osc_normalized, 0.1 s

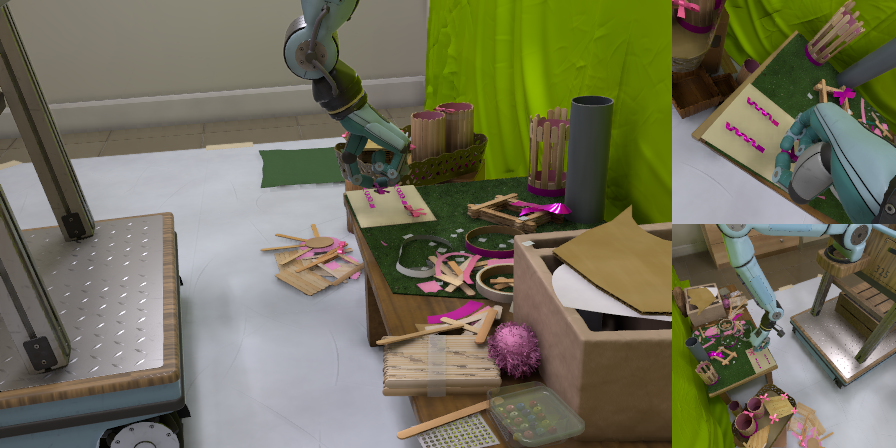R 683 -61 34, -14 0 -99, 99 0 -14, 0, tips 18 37 106, 19 55 107, 7 44 64, -10 41 58, -22 41 52. Camera 429 -1150 458, 16 91 -39, 98 -20 -5

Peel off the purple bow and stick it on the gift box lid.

[0.011, 0.067, 0.092, -0.001, -0.012, -0.025, 1.00, 0.000, 0.000, 0.000, 0.000, 0.000, 0.000, 0.000, 0.000, 0.000, 0.000, 0.000, 0.000, 0.000, 0.000, 0.000]
